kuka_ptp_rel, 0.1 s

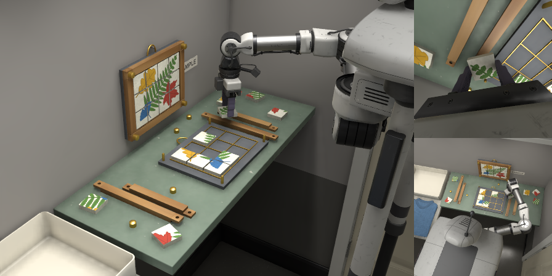R joints 70 101 -92 104 -80 86 -17, 712 -151 68, 0 1 -100, -77 64 0, 53. Torso joints 616. Base. Camera -57 1033 827, 50 -69 -53, -81 -59 2

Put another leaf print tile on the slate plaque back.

PTP_REL {A1 -1.38, A2 -0.29, A3 0.41, A4 1.14, A5 -0.27, A6 0.28, A7 -6.61}
GRIP(42.8)
